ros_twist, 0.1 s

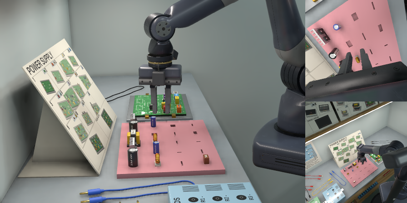R 368 326 92, 0 0 -100, -92 -38 0, 24. Camera -205 1293 453, 50 -81 -29, -85 -52 -3

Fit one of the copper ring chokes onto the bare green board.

twist: {linear: {x: -0.111, y: 0.224, z: -0.005}, angular: {x: -0.03, y: 0.04, z: 0.20}}
gripper: {position: 0.024}
